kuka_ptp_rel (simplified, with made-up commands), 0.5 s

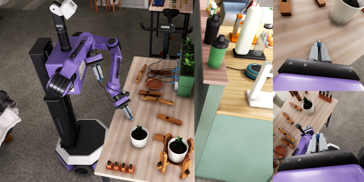R joints 157 53 78 137 51 160 62, 289 -237 289, 30 -49 -82, -85 -52 0, 11. L joints 97 -18 72 77 43 55 56, 454 -295 24, 49 -51 -71, -72 -70 0, 11. Torso joints 692. Base. Camera 519 -1217 1086, -2 73 -68, 100 1 -1

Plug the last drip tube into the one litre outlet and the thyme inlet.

R: PTP_REL {A1 -12.38, A2 -4.26, A3 -0.03, A4 1.71, A5 -1.98, A6 -15.72, A7 11.29}
R: GRIP(0.0)
L: PTP_REL {A1 5.41, A2 15.01, A3 0.86, A4 12.43, A5 0.91, A6 1.59, A7 -0.21}
L: GRIP(0.0)
